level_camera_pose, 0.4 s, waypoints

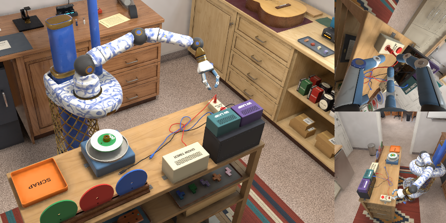R 305 1266 1730, 36 75 -56, 40 -66 -63, 30, tips 0 -22 146, 21 13 147, -19 12 147. Base. Camera 1385, 3 64 76, 100 -5 0
R576816682536575444540434437030t500500500i500500500m500500500 B500500500

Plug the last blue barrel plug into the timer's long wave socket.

R576816683535575444540434437031t500499500i499499500m498501500
